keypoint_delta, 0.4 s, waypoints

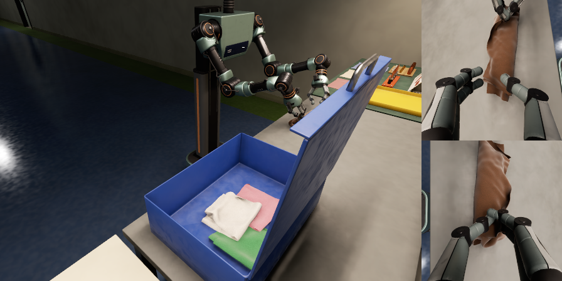R 465 585 1164, 52 84 16, 70 -31 -64, 0, tips 0 -3 146, 12 0 144, -12 7 148. L 595 552 1276, -17 78 -61, -70 34 63, 30, tips 0 24 146, 12 -24 147, -12 -22 146. Base. Camera 1458, 0 54 84, 100 0 0

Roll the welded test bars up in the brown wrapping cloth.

R502499493t500518490i500491496m500483492 L500499500503499498497502503t500500500i500500500m500500500 B500500500
